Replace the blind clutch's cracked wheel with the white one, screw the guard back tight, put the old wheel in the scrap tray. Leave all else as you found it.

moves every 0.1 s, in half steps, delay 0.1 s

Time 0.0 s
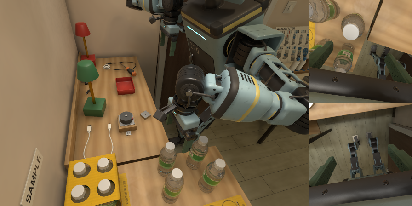C543 R522597455500600500466500594110e477554517 L525617336500600500466500594110e601572326

hold
L500484500
L500462500
L500446500
L502444501
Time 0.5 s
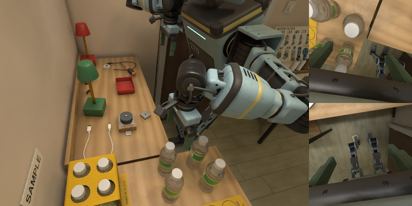C543 R522597455500600500466500594110e477554517 L525610336500600500466500594110e600571326

L502458501
L500482500
hold
hold
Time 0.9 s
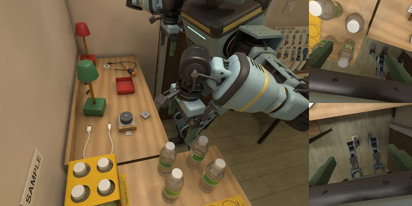C543 R522597455500600500466500594110e477554517 L525604336500600500466500594110e599570327

hold
B500501500
B500505500
B501510500
B501516500
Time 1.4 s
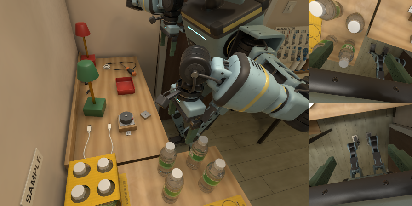C543 R522597454500600500466500594110e478554516 L526604335500600500466500594110e599570326

B501521500
B501524500
B502527500
B502531500
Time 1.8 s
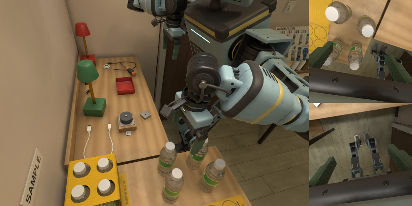C543 R525597444500600500466500594110e480554508 L528604325500600500466500594110e602570318

B502534500
B502535500
B503536500
B503536500
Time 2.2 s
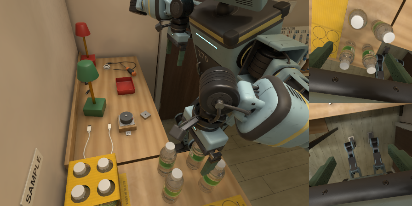C543 R530597428500600500466500594110e485554490 L533604309500600500466500594110e607570300

B502535499
B502534499
B502533500
B502530500
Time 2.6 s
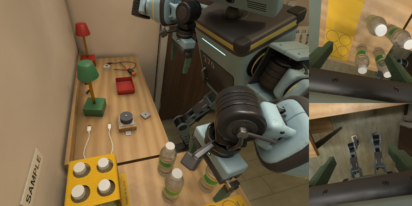C543 R534597413500600500466500594110e489554475 L537604294500600500466500594110e611570285

B501526500
B501523500
B501519500
B501514500
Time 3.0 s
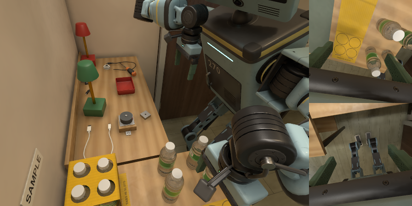C543 R537597403500600500466500594110e493554465 L540604284500600500466500594110e614570275

B501509500
hold
hold
hold
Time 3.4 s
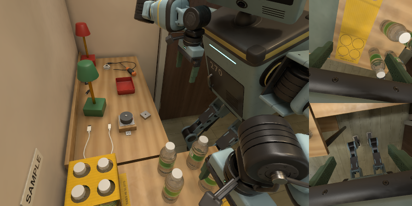C543 R538597401500600501466500594110e493554463 L541604282500600500466500594110e615570273

hold
hold
R482502523500508500497
R465504550500516500491
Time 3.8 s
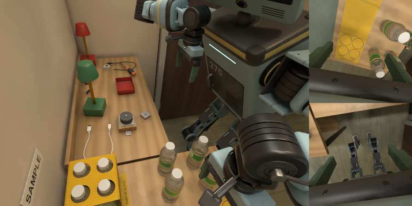C543 R536597403500600500468500595107e493555466 L541605282500600500466500594110e614570273

R447506572498522499500
R439506586498526499494
R436508591500530500500e511520625
R436510591501530498494e523518628
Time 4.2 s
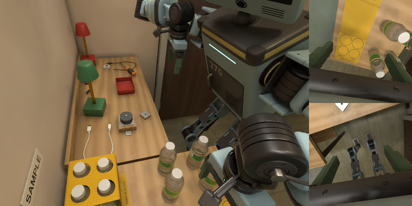C543 R525598418500600499484501599095e492558483 L541604282500600500466500594110e614570273

R434514590501530498500e532522622
R434514590500530500495e541526617
R434514590500528500500e549524606
R434516590500528500494e555522598
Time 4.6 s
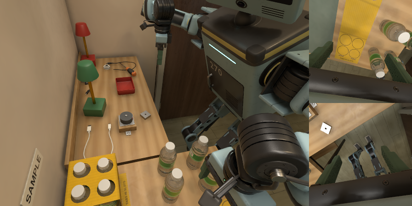C543 R511601438501600498507502600084e499563510 L541604282500600500466500594110e615570273

R435520589501530498500e557524589
R437522590501530498494e558520577
R437524590500530500500e559518566
R436524587500530500495e555510556
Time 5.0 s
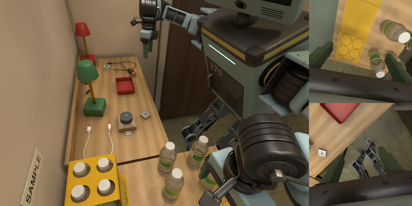C543 R496605458502600498530502595072e511568530 L541604282500600500466500594110e614570273

R437530585500528500500
R437536585501528498500
R439540586501530498500
R440544582500530500500
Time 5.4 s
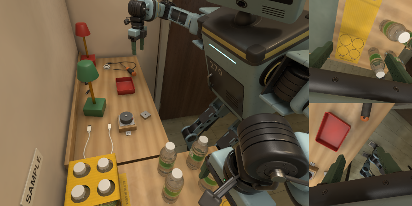C543 R482613477503600497550501586067e523571541 L541604282500600500466500594110e615570273

R443552577500530500500
R446560571500530500497
R452572563501528498500
R461580552499528497500
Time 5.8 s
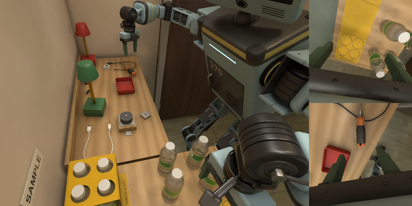C543 R470625494503600496569501573064e528573545 L541604282500600500466500594110e615570273

R474578536500524500500
R483564521500518500500
R492536507500510500500
hold
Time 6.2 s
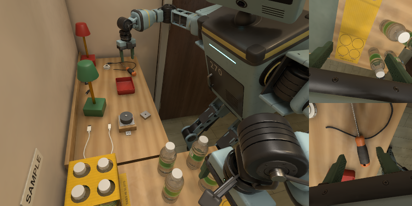C543 R465640501504600495579499561064e528576545 L541604282500600500466500594110e615570273

hold
hold
R501516498
R504534497
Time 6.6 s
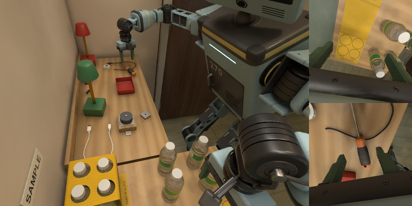C543 R465642501504600495580500560064e528577544 L541604282500600500466500594110e615570273

R504548495
R503554495
R504556497
R503550499
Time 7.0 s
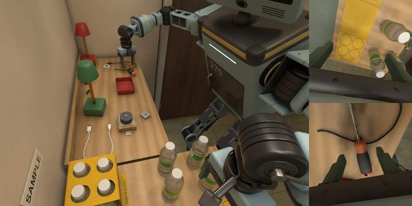C543 R466652500504600495580500560064e527579544 L541604282500600500466500594110e615570273

R500536500
R500522500
R500510500
hold
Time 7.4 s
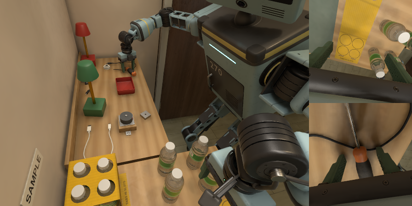C543 R466659500504600495580500560064e526581543 L541604282500600500466500594110e615570273

hold
R500500500499500502460
R500500500499500502460
R500500500500500500460
R500500500500500500460
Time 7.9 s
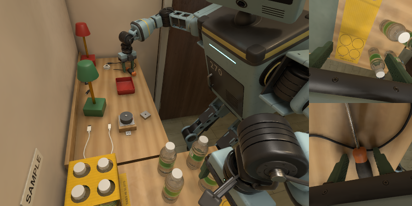C543 R466659500503600495580501560045e526581543 L541604282500600500466500594110e615570273

R500500500500500500470
hold
hold
hold
R501480498 L492496531505520504496
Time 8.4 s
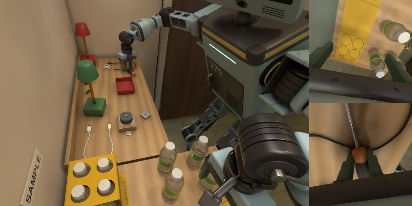C543 R466659500503600495580500560027e526581543 L541604282500600500466500594110e615570273

R503458495497500496500e501486503 L482494565508544511489
R506432483492498494500e501480503 L474490592508562515500
R511416468487498489500e503482504 L470488608509572518493
R519412447485498486500e495486497 L467488615510576520500
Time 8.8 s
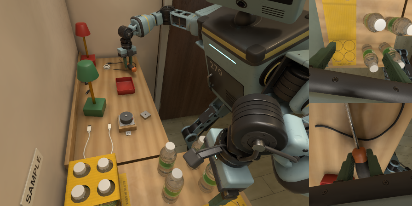C543 R467648497506599491579501561027e527578544 L536603298493600507502494600093e612570273

R527418426483498485500 L466490617508578524493
R531428408483498485500 L466488617507578528500
R533442398481498484500 L466488617504576529493
R533454394481498484500 L465488619502574532500e443500512
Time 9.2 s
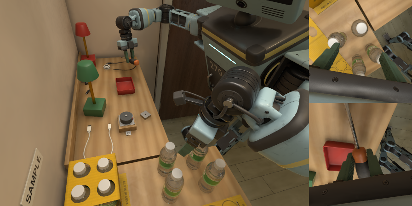C543 R473631480518596479579499562027e524576542 L529600323482596519559494581079e603571274

R535460390481498484500 L465488619501574534493
R536466389481498484500 L467490615498572537500
R539472388479498483500e464502465 L467490615497570539494
R538476385478498485500e462502459 L464490616493570541500
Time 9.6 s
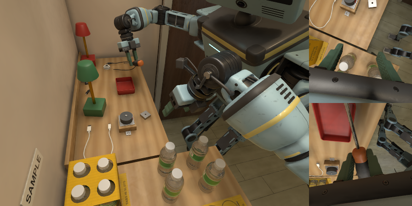C543 R482622453531588464577499563027e514577533 L521597353471590534593519531065e585572279

R535478386480498486500e460508454 L464490616492568545500
R537484387480498486500e460514450 L464494616489566546500
R537486387480498486500e462516446 L464494616488564548500
R532488396482500487500e467516449 L462496615487562549500
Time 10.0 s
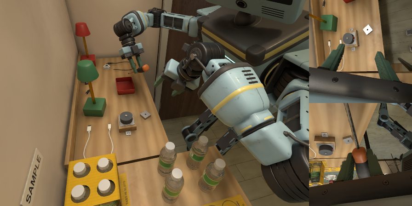C543 R490618428541578453576500565027e505579522 L513596379461581545584551480065e568575288

R527490411484500488500 L463502609485558550500
R517494442488500492500 L467508593485548544500
R508498470 L471508570490536535500
R503500488498500499500 L482506538495520520500
